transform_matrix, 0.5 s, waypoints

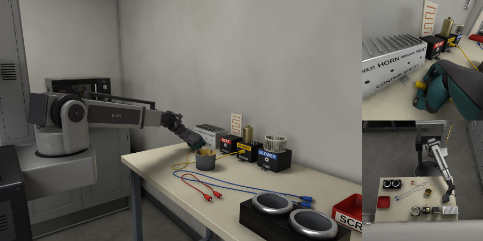R 736 170 856, 45 24 -86, 46 -89 -1, 9, tips 18 28 104, 18 68 105, 6 36 87, -9 32 78, -18 32 70. Base. Camera -99 -909 1297, 55 81 -21, 83 -56 -1
matrix: 0.767 0.458 0.450 0.736 0.392 -0.889 0.237 0.170 0.508 -0.006 -0.861 0.856; gripper: 0.009; thumb: 0.018 0.028 0.104; index: 0.018 0.068 0.105; middle: 0.006 0.036 0.087; ring: -0.009 0.032 0.078; little: -0.018 0.032 0.070
base: 0.000 0.000 0.000

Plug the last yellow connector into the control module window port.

matrix: 0.766 0.459 0.449 0.735 0.394 -0.888 0.237 0.170 0.508 -0.004 -0.861 0.850; index: 0.017 0.067 0.105; middle: 0.007 0.037 0.087; ring: -0.008 0.032 0.077; little: -0.018 0.032 0.071
